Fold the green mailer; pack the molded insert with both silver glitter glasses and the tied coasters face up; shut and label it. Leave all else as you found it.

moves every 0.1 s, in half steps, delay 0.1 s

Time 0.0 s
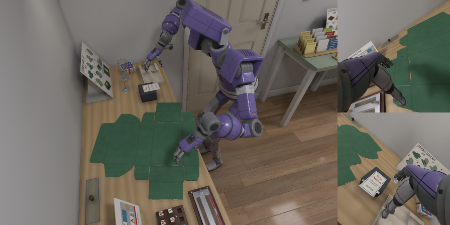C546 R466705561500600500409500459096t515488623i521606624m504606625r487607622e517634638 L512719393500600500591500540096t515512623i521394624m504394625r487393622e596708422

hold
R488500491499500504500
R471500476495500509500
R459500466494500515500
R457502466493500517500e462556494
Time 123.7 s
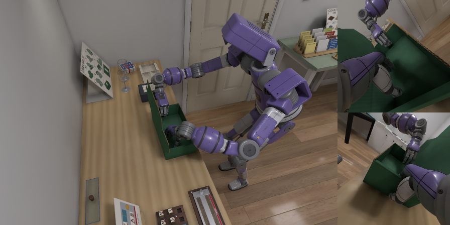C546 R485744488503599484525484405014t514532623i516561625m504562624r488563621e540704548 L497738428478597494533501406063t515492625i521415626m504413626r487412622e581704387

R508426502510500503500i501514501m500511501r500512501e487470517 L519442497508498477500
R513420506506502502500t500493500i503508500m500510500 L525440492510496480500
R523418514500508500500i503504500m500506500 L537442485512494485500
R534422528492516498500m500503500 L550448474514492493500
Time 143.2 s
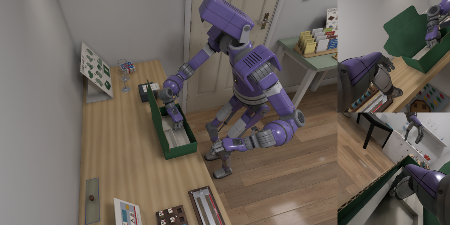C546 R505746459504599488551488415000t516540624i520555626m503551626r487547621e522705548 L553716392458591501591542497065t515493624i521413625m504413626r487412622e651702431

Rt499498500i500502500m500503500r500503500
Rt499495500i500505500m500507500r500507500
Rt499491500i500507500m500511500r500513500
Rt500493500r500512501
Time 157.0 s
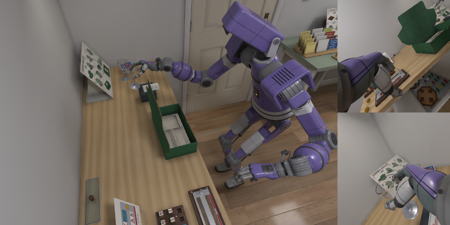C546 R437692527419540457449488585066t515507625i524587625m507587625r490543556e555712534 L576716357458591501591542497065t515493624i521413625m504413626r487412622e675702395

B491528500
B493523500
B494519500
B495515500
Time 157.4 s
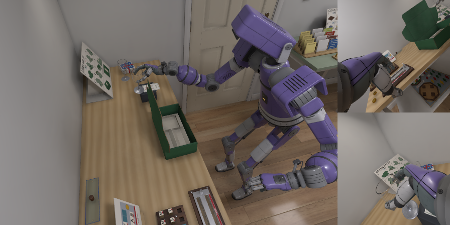C546 R444691518419540457449488585066t515507625i524587625m507587625r490543556e562712523 L583716347458591501591542497065t515493624i521413625m504413626r487412622e682702385

B497510500
hold
hold
hold
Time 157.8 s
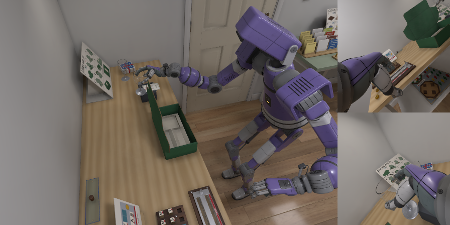C546 R448691513419540457449488585066t515507625i524587625m507587625r490543556e565712519 L586716342458591501591542497065t515493624i521413625m504413626r487412622e684702381

hold
hold
hold
hold
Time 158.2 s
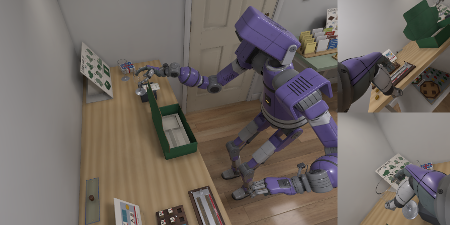C546 R447691513419540457449488585066t515507625i524587625m507587625r490543556e565712520 L586716342458591501591542497065t515493624i521413625m504413626r487412622e684702381

R492504521513492499500
R487506542527484499500
R483508556533480499500
R484510554533480499500
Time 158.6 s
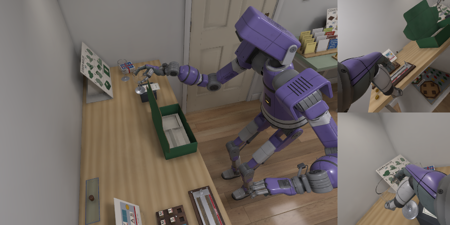C546 R446692517422544457444480581066t515507625i524587625m507587625r490543556e565710526 L586716342458591501591542497065t515493624i521413625m504413626r487412622e684702381

R484508552533480499500
R484508552533480499500
R484506554532480498500
R484508554532480498500
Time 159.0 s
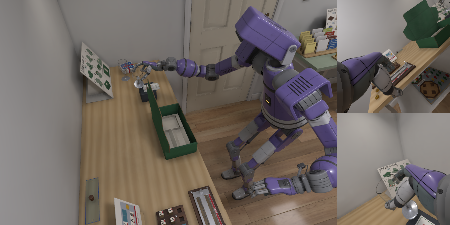C546 R443695528428556458433463565066t515507625i524587625m507587625r490543556e564702542 L586716342458591501591542497065t515493624i521413625m504413626r487412622e684702381

R484508552533480499500
R485508550533478499500
R487506550533480499500
R495506550532482498500
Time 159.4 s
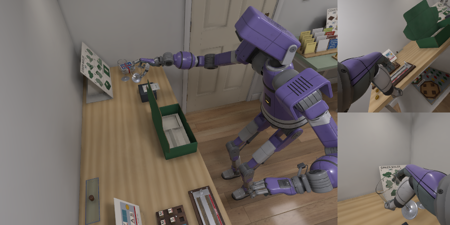C546 R439697538435566462424451543066t515506625i524587625m507587625r490543556e562688555 L586716342458591501591542497065t515493624i521413625m504413626r487412622e684702381

R513504543532484496500
R537500539535486495500
R562500525537488493500
R578500517535490493500
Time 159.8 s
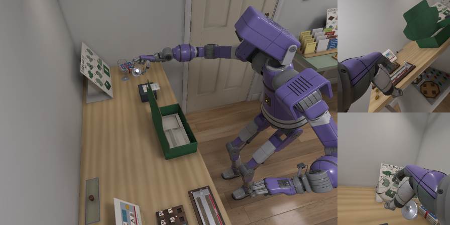C546 R441699547440575470420445524066t515506625i524587625m507587625r490543556e564676564 L586716342458591501591542497065t515493624i521413625m504413626r487412622e684702381

R586498513535490493500
R587498509536490491500e562422554
R577498490531492492500e545420539
R566500464524492494500e527428524
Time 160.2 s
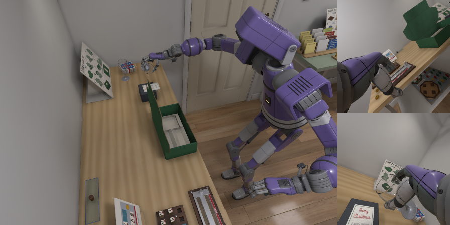C546 R459699552447584490416446501066t515506625i524587625m506587625r490543556e577665576 L586716342458591501591542497065t515493624i521413625m504413626r487412622e684702381

R552506431516494494500e510468509
R539506409509498496500t500526497
R533506399507500498500
R532510397507500496500
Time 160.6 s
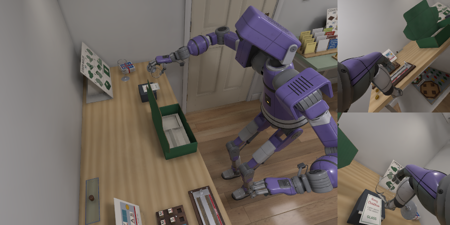C546 R471700540450586499414450491066t515506625i524587625m507587625r490543556e581659579 L586716342458591501591542497065t515493624i521413625m504413626r487412622e684702381

R530508394505498495500
R529508392505498497500
R528508394507498498500
R531508392507500498500
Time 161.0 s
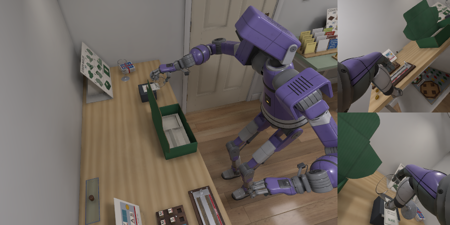C546 R477702518452588503413453489066t515506625i524587625m507587625r490543556e576676572 L586716342458591501591542497065t515493624i521413625m504413626r487412622e684702381

R530508394505500497500e456564434
R530508394505500497500e455556428
R531508392507498498500
R529506392507498498500
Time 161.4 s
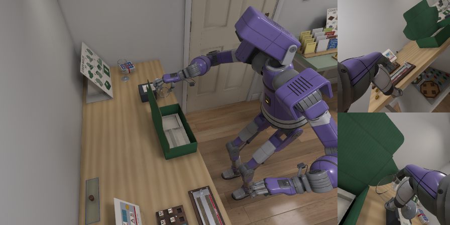C546 R484704496454588507412455487066t515506625i524587625m507587625r490543556e567690558 L586716342458591501591542497065t515493624i521413625m504413626r487412622e684702381

R530510394505500495500
R530510396505500495500
R531510392507500498500e467528400
R531508392507498498500e471518401
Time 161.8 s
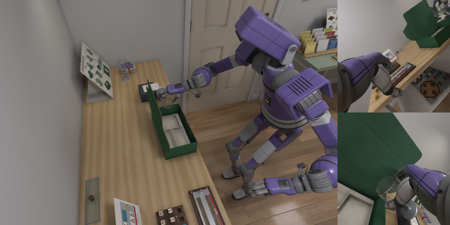C546 R489706476456589510411457485066t515506625i524587625m507587625r490543556e559700538 L586716342458591501591542497065t515493624i521413625m504413626r487412622e684702381

R530508394507498498500e477514399
R530508394505500497500e482510396
R530510394505500497500e489506396
R531508392505500497500e493500395
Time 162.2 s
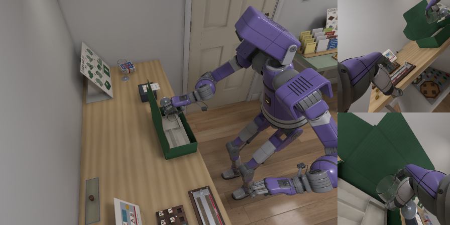C546 R496708454457589514410460482066t515506625i524587625m507587625r490543556e554703517 L586716342458591501591542497065t515493624i521413625m504413626r487412622e684702381

R531508392507498496500e499494396
R529508400e503490404
R519504437502498499500
R508502479502500501500
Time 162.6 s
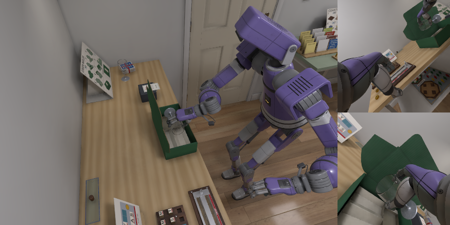C546 R503710429460590518409463480065t514507625i524587625m507586626r490543556e554703495 L586716342458591501591542497065t515493624i521413625m504413626r487412622e684702381

R500500500
hold
hold
hold
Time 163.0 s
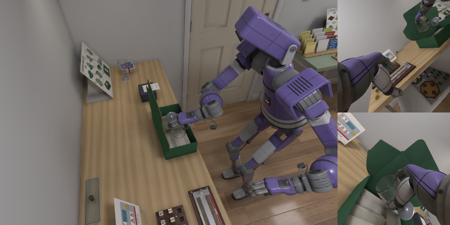C546 R503710426460589519409463480065t514507625i524587625m507586626r490543556e554702492 L586716342458591501591542497065t515493624i521413625m504413626r487412622e684702381

R480536497510502501500
R461572492522504504500
R459584491522504504500
R471572492512502503500t503526497
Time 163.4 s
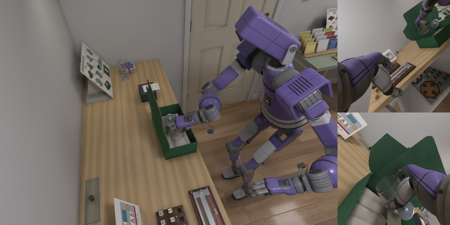C546 R499717426459587526409464479065t514507625i524587625m507586626r490543556e555702491 L586716342458591501591542497065t515493624i521413625m504413626r487412622e684702381

R483562495
R491548495e505504497
R495538497
R496532499
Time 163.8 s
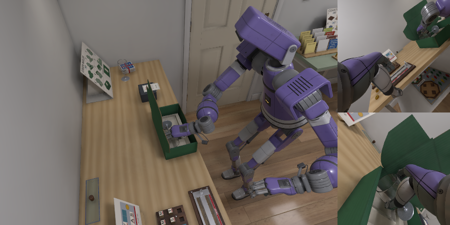C546 R495730425459586531409464478065t516507625i524587625m507586626r490543556e557704488 L586716342458591501591542497065t515493624i521413625m504413626r487412622e684702381

R500518500
R500506500
hold
Rt500526497m499489497
